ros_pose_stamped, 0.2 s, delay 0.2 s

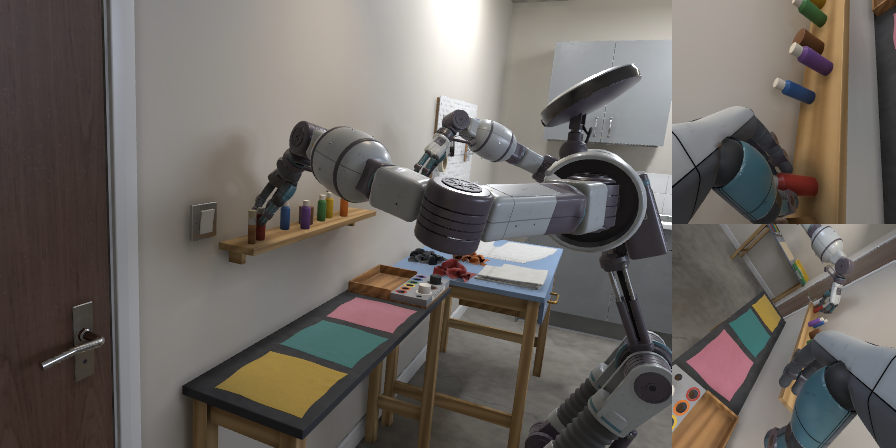R 626 -335 1262, 42 0 -91, 1 100 0, 58, tips 21 18 153, 30 97 154, 6 97 154. L 799 446 1190, 35 35 -87, -70 71 0, 21, tips 21 -36 153, 30 -77 155, 5 -76 154. Base. Camera 51 1520 1437, 44 -88 -19, -89 -46 6
right_pose: {position: {x: 0.6259, y: -0.3354, z: 1.2620}, orientation: {x: 0.005, y: 0.976, z: -0.001, w: 0.216}}
right_gripper: {position: 0.0584}
right_thumb: {thumb_x: 0.0214, thumb_y: 0.0184, thumb_z: 0.1534}
right_index: {index_x: 0.0301, index_y: 0.0970, index_z: 0.1544}
right_middle: {middle_x: 0.0056, middle_y: 0.0974, middle_z: 0.1543}
left_pose: {position: {x: 0.7989, y: 0.4455, z: 1.1901}, orientation: {x: -0.365, y: 0.895, z: 0.096, w: 0.237}}
left_gripper: {position: 0.0205}
left_thumb: {thumb_x: 0.0210, thumb_y: -0.0355, thumb_z: 0.1533}
left_index: {index_x: 0.0297, index_y: -0.0771, index_z: 0.1549}
left_middle: {middle_x: 0.0053, middle_y: -0.0758, middle_z: 0.1542}
base: {forward: 0.0000, left: 0.0000, turn_left: 0.000}

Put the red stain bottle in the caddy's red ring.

right_pose: {position: {x: 0.6258, y: -0.3352, z: 1.2619}, orientation: {x: 0.005, y: 0.976, z: -0.001, w: 0.216}}
right_gripper: {position: 0.0589}
right_thumb: {thumb_x: 0.0214, thumb_y: 0.0182, thumb_z: 0.1534}
right_index: {index_x: 0.0301, index_y: 0.0980, index_z: 0.1544}
left_pose: {position: {x: 0.7867, y: 0.4412, z: 1.2130}, orientation: {x: -0.365, y: 0.895, z: 0.096, w: 0.237}}
left_gripper: {position: 0.0059}
left_thumb: {thumb_x: 0.0220, thumb_y: -0.0465, thumb_z: 0.1513}
left_index: {index_x: 0.0293, index_y: -0.0699, index_z: 0.1528}
left_middle: {middle_x: 0.0054, middle_y: -0.0736, middle_z: 0.1534}
base: {forward: -0.0001, left: -0.0002, turn_left: 0.000}
